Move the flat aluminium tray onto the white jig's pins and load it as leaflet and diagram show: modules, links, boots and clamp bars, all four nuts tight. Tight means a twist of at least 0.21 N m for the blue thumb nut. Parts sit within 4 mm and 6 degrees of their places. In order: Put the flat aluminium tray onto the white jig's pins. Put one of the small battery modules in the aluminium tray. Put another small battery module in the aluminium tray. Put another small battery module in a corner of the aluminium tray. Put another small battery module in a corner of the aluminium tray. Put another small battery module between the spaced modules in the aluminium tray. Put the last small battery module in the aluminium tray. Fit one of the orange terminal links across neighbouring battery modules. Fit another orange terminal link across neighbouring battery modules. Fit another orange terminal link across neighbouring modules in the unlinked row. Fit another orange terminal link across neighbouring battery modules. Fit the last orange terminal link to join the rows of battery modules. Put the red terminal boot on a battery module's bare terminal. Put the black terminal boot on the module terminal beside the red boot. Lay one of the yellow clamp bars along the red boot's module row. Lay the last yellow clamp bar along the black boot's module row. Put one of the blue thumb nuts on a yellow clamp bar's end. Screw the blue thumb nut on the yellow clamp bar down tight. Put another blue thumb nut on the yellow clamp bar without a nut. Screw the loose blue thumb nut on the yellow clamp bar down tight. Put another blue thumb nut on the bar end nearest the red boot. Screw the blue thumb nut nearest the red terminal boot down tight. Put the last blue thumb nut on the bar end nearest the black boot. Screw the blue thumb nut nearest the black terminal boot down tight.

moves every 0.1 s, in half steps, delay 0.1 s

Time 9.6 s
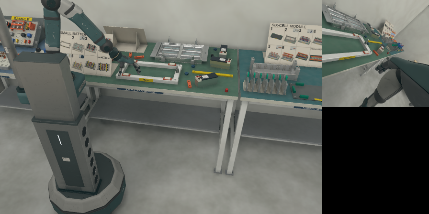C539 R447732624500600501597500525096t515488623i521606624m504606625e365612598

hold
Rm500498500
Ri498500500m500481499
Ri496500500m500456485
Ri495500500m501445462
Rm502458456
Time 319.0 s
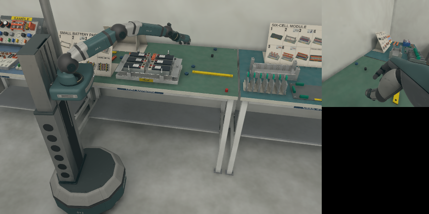C539 R539730722507578562600497493019t515523624i516571625m506543574e436672639

hold
hold
hold
hold
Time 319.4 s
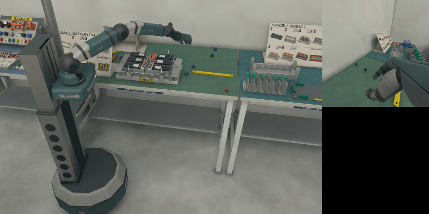C539 R540730722507578563600497494019t515523624i516571625m506543574e438672639

R470504509491488494500
R438506520479474488500
R414508528470464482500
R402514531466456480500
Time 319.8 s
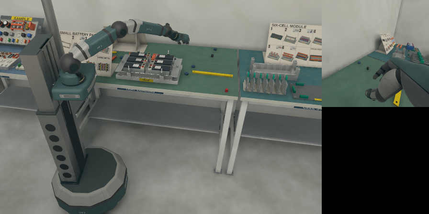C539 R532731725504583555599490507019t515523624i516571625m506544574e433663640

R394516534465454479500
R391514537466452477500
R389514538465450476500
R389516538465450476500
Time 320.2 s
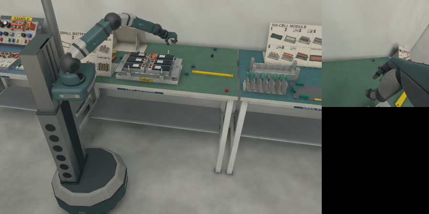C539 R509735731505594533587480545019t515523624i516571625m506544574e424654643

R389516538468450476500
R388516536470448475500
R387516535471446474500
R387516535471446474500
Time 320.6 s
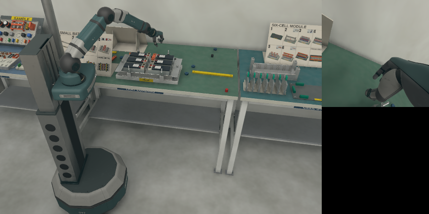C539 R486738738515598513558480579019t515523624i516571625m506544574e415648647

R387518535473446473500
R387518535475444472500
R386520533476444470500
R393526530477446472500
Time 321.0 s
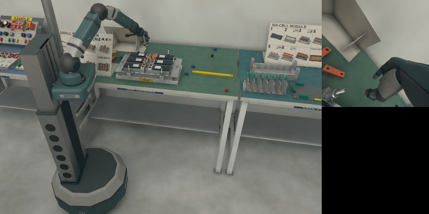C539 R463742744533594504517490598019t515523624i516571625m506544574e405645651

R418554522483460480500
R447578516491474487500
R474578509495488494500
R490560503
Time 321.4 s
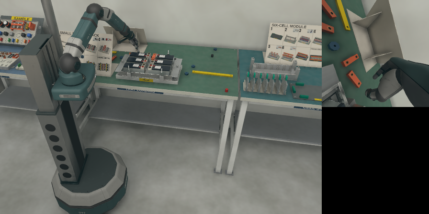C539 R448755749546589505489500599019t515523624i516571625m506544574e402651657

R496532501
hold
hold
R499500498500500500500
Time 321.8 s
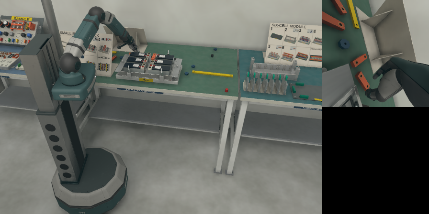C539 R448761749545589505489500599019t515523624i516571625m506544574e403653659

R500502500
R507516510501502502500
R511532519500502503500
R514544522500502503500
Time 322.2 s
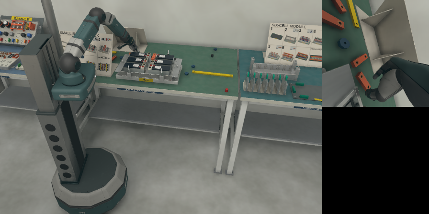C539 R449765751545589504490500600019t515523624i516571625m506544574e404657661

R511546519
R505540511
R500532503
R497518500
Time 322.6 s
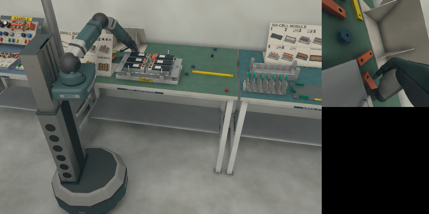C539 R450774754544590504491500600019t515523624i516571625m506544574e405666664

hold
hold
Rt500506500i500494500
Rt500503500i500497500
Rt501509498i501491498m500500498
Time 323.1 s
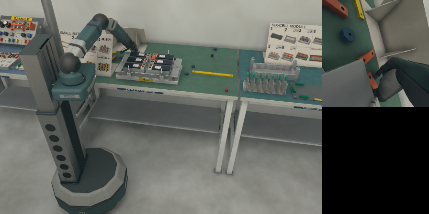C539 R450774754544590504491500600019t515523624i515571626m506543574e405666664

Rt501515496i502484496m500500497
Rt501516496i502483496m500500497
R502502499t501511497m500500497
Rt501511497m500500497
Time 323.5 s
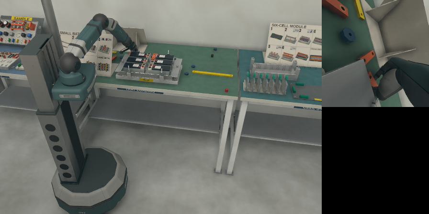C539 R450774754544590504491500600006t515532623i516563624m506543571e405666664

Ri502488496m500500497
Rt501512497i502487496m500500497
R502496499m500500497
R500472497
R502440499t502510497i502490497m500500497
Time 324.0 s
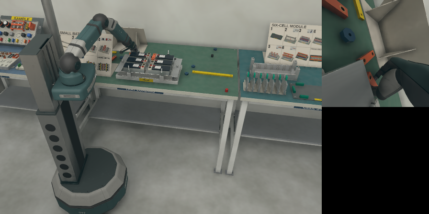C539 R450773754544590504491500600006t515532623i515562624m507544566e405666664

R500412497t501506499i501494499
R502396499t501505499i501495499m500501498
R500392500t500505499
R500392500t500507498i501493498m500501499
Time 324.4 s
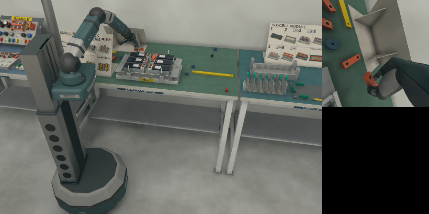C539 R450754754544590504491500600007t515531624i516563625m507544564e403655659

R502392499t500505498i500494498
R502392499t500505499i500495499
R502394499
R500392500
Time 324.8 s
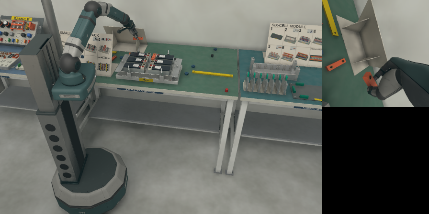C539 R450730753544590504491500600008t515531624i515563625m507545563e400643652

R500392500t500506499i501494499
R502392499i501493498m500500501
R502394499
R502394499
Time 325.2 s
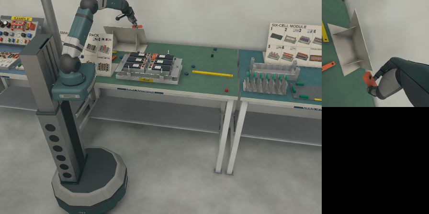C539 R450704753544590504491500600008t515531624i515563625m507545563e396635645

R500396500
R500402500
R502422499
R502446499
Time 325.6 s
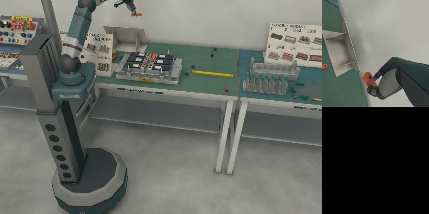C539 R450685754544590504491500600008t515531624i515563625m507545564e395632643

R503472500
hold
hold
hold
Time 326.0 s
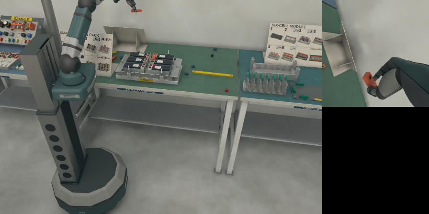C539 R450680754544590504491500600008t515531624i515563625m507545564e395632643

R499500498 B500500499
B500500489
B500500471
R503498498 B500500455
R505498496 B500500448
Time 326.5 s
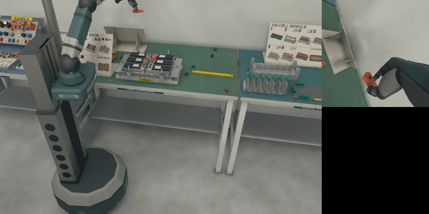C539 R459680748544590501496500600008t515531624i515563625m507545564e399632640

B500500453
B500500467
hold
R497500503 B503500499
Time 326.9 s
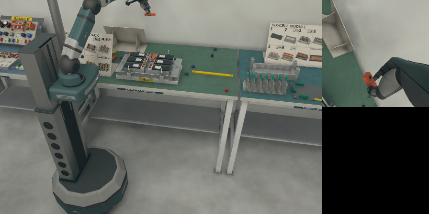C539 R478680734544590496509500600008t515531624i515563625m507545564e404632635

B507500502
B512500501
B517500500
Rt500507498 B521500500
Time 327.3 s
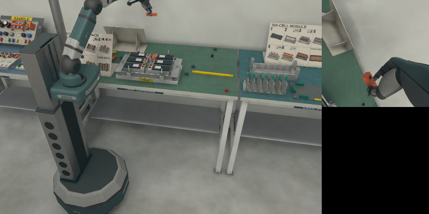C539 R480680734544590496508500600008t515531624i515563625m507545564e408632634

B525500500
B530500500
B535500500
B539500500
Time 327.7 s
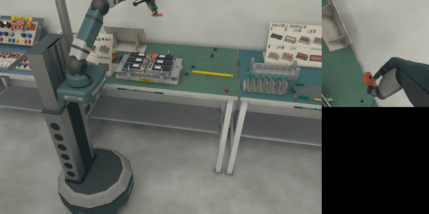C539 R490680732544590496508500600007t515531624i515563625m507545564e417632632

B542500500
B546500500
B550500500
B554500500
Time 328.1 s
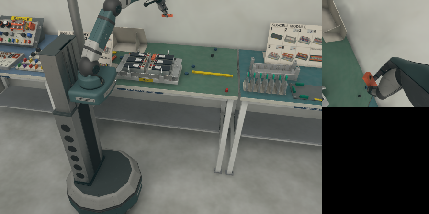C539 R511680727544590496508500600007t515531624i515563625m507545564e441632627

R501500499 B557500499
B559500499
B562500500
B565500500
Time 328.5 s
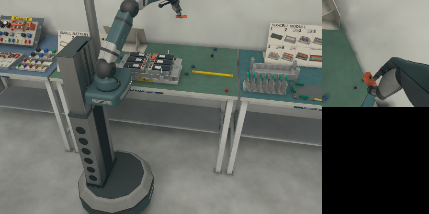C539 R532680723544590496508500600007t515531624i515563625m507545564e459632623

B567500500
B569500500
B571500500
B572500500
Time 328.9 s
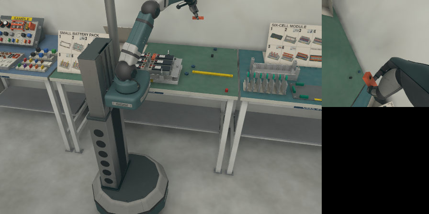C539 R561680716544590496508500600007t515531624i515563625m507545564e488632617

B573500500
B574500500
B574500499
B574500499
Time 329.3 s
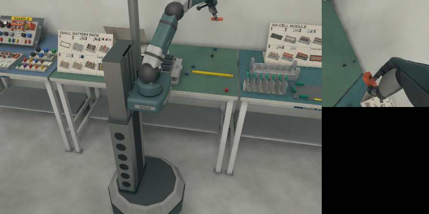C539 R597680709544590496508500600007t515531624i515563625m507545564e527632609

B575500500
B575500500
B574500500
B573500500
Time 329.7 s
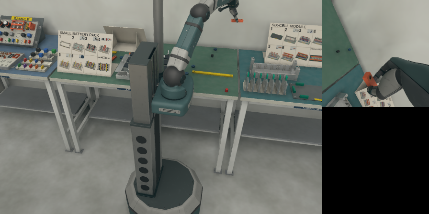C539 R629680702544590496509500600007t515531624i515563625m507545564e559632602

B571500500
B569500499
B567500499
B566500500
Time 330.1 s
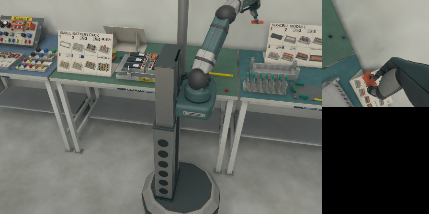C539 R656680696544590496509500600007t515531624i515563625m507545564e582632597

B564500500
B561500500
B557500500
B554500500
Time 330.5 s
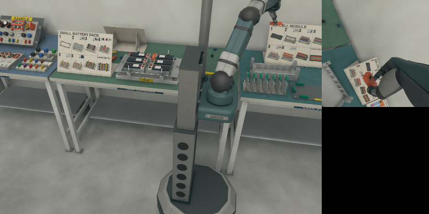C539 R686680689544590496509500600007t515531624i515563625m507545564e615632589

B551500500
B548500500
B544500500
B540500500
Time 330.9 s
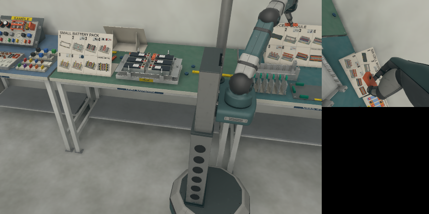C539 R708680685544590496509500600007t515531624i515563625m507545564e636632585

B536500500
B532500500
B527500500
B523500500
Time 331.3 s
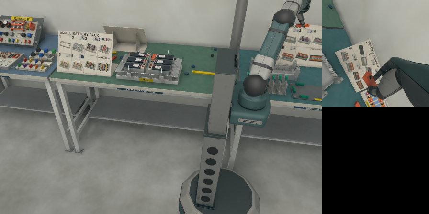C539 R723680681544590496509500600007t515531624i515563625m507545564e650632582

B518500500
B514500500
B509500500
hold
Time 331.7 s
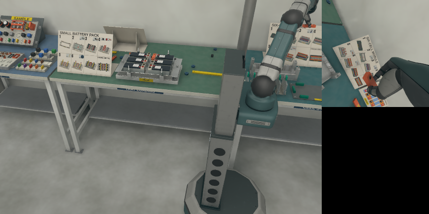C539 R729680680544590496509500600007t515531624i515563625m507545564e656632581

B501500502
B500500508
B500500516
B500500523
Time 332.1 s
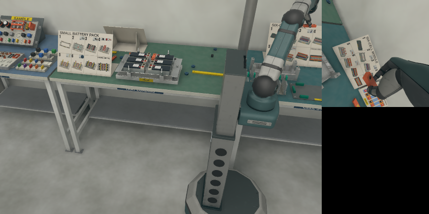C539 R728680681544590497507500600007t515531624i515563625m507545564e656632582

B500500531
R499500501 B500500538
B500500545
B500500550
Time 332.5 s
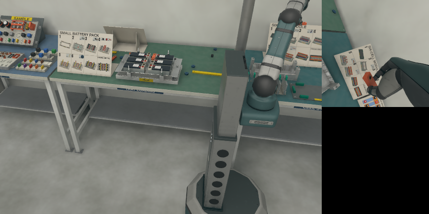C539 R716680691544590500499500600007t515531624i515563625m507545564e652632585

R499498498 B500500556
B500500562
R497498499 B500500566
B500500570
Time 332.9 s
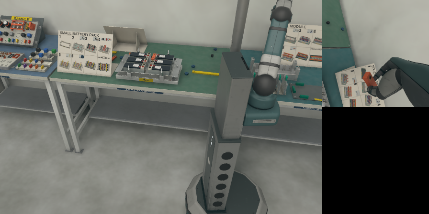C539 R684680709543590509479500598007t515531624i515563625m507545564e641632593

B500500575
B500500578
B500500580
B500500581
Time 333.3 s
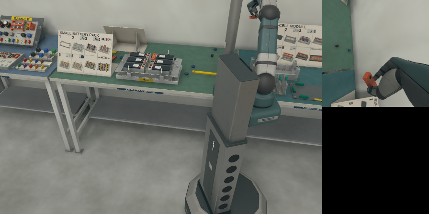C539 R642680721540590519458500591007t515531624i515563625m507545564e627632599

B500500583
B500500583
R498500500 B500500583
B500500582
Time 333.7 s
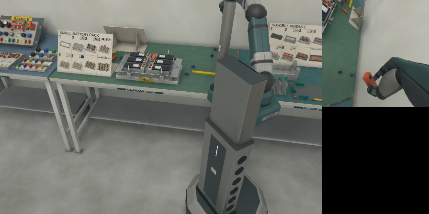C539 R596680724534590528436500577007t515531624i515563625m507545564e611632602

B500500581
B500500578
R500498498 B500500575
B500500571
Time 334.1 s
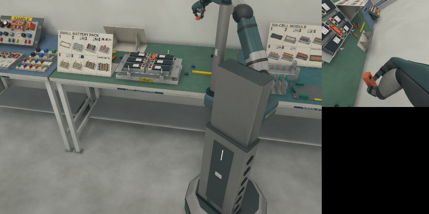C539 R556680717527590535421500562007t515531624i515563625m507545564e599633601

B500500568
B500500562
R503500499 B500500557
B500500551
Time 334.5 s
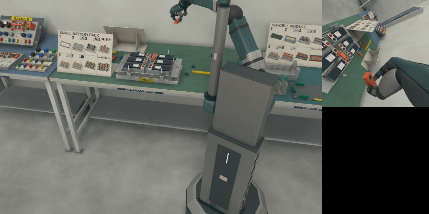C539 R517680700519590540409500542007t515531624i515563625m507545564e584632596

B500500545
R500498500 B500500539
B500500532
R502500501 B500500525
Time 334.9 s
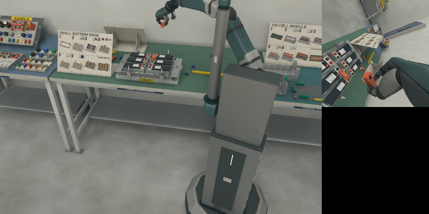C539 R498680688514590542405500531007t515531624i515563625m507545564e578632594

B500500517
R503500502 B500500510
hold
hold
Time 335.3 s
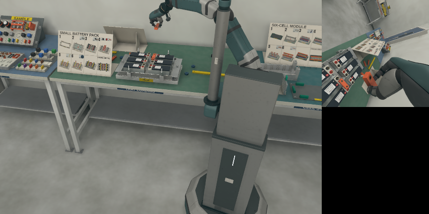C539 R490680681512590543403500526007t515531624i515563625m507545564e575632592

hold
R496530499
R490562500500498500500
R483588503
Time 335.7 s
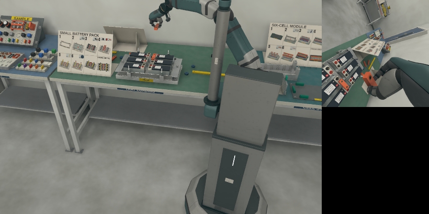C539 R490682681511590543403500526007t515531624i515563625m507545564e575633592

R480602501500498500500
R480610501502496501500
R480608501t500509498i501492498
R480606501500498500500t500508498i501493498
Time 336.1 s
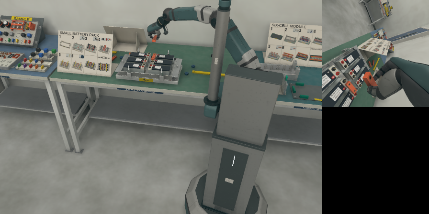C539 R485707682511589544403500524007t515531624i515563625m507545564e569639596

R477608499500496500500t501509498i502491498m500500499
R478606497t501507498i501493498
R481598499502498501500t501509498i501491498
R486576500502498501500t501511497i501489497
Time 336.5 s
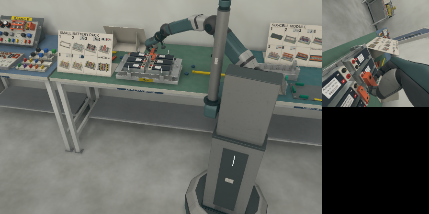C539 R481730682510589544402501522007t515532624i516563625m507545563e563649601

R489554498t501509498i502491498
R494528498t500507498i501492498
Rt500506498i501493498
hold
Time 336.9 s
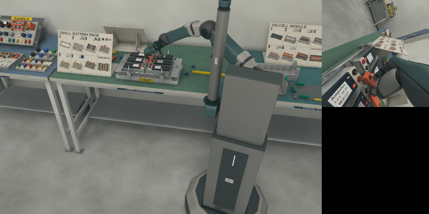C539 R479740682510589544402500521007t515532624i516563625m507545563e561654602

Rm500500501
Rt501507498
hold
R503502499503498499500
R507506497506496502500
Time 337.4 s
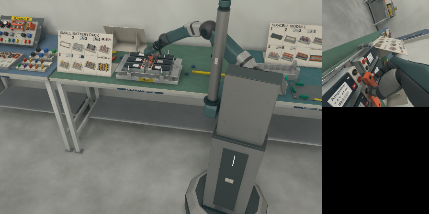C539 R479740682509589545402500521007t515531624i515563625m507545563e561653602

R507510497506498502500
R503512499
R500512500
R500512500
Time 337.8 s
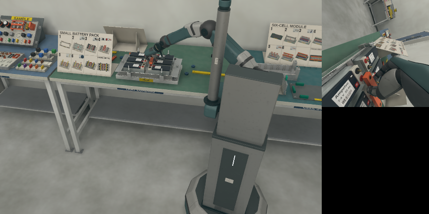C539 R479742682508588547402499519007t515531624i515563625m507545563e561653602

R500514500
R500518500
R500522500500500500500t501509498i501492498
Rt502510497i501491497
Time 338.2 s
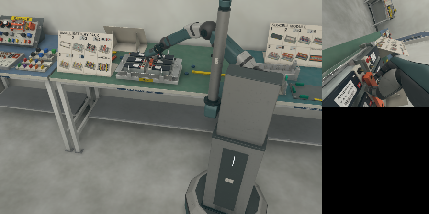C539 R479744682508588548402498519007t514531624i515563625m507545563e561654602

Rt503512497i502489497m500500499
Rt503513496i502488496
Rt503515496i502486496
R501502498
R501498498
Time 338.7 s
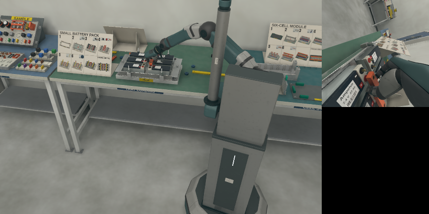C539 R479746682508588548402498519006t514532624i515563625m507545562e560655603

R502496501498502499500i502485495
R503494507493506500500t503512496i502487496
R503494507493506500500t502507498i501492498m500501500
Rt501506498i501493498
